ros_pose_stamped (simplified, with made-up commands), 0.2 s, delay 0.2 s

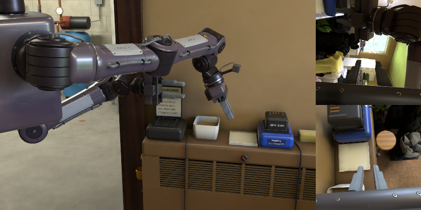R 710 -118 111, 31 -31 -90, -70 -71 0, 20. L 543 -58 214, 56 -83 0, 0 0 100, 30. Camera -173 -1022 556, 52 80 -31, 84 -55 -1
right_pose: {position: {x: 0.7103, y: -0.1175, z: 0.1111}, orientation: {x: 0.901, y: -0.371, z: 0.207, w: 0.085}}
right_gripper: {position: 0.0202}
left_pose: {position: {x: 0.5429, y: -0.0579, z: 0.2139}, orientation: {x: 0.675, y: 0.209, z: 0.208, w: 0.677}}
left_gripper: {position: 0.0298}

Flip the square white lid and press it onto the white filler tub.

right_pose: {position: {x: 0.7252, y: -0.1330, z: 0.0671}, orientation: {x: 0.901, y: -0.371, z: 0.207, w: 0.085}}
